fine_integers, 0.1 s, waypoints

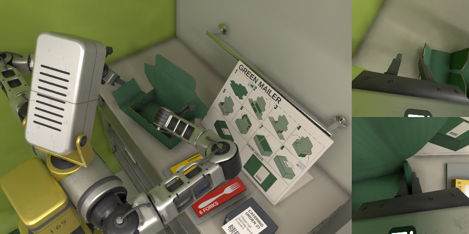R 487 18 39, 58 3 -82, 7 -100 1, 9. L 428 389 69, 57 9 -82, 8 -100 -6, 45. Base. Camera -44 -507 1036, 42 47 -78, 74 -67 0
48725,1768,3925,-29769,-1016,-9496,913,42763,38950,6895,-29201,-834,-9117,4467,0,0,0

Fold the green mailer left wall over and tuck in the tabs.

48577,1897,3925,-29419,-793,-9269,0,43664,35084,8270,-30406,-1534,-9637,4613,-2,0,-1
